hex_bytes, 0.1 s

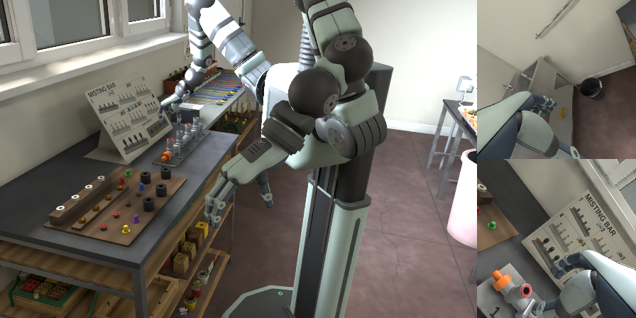R -235 501 1355, 1 100 0, -97 1 25, 48, tips 13 5 105, 20 66 106, 5 66 105, -8 34 56. L 19 317 491, 0 100 0, 91 0 42, 81, tips 13 10 103, 18 -89 104, 3 -89 105, -11 -90 102. Base. Camera 662, 2 43 90, 100 -5 0

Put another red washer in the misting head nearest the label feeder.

8008008008008008008448007EF8028007F2801800800800800800800800800800800800800000800800800800800800800800800800800800800800800
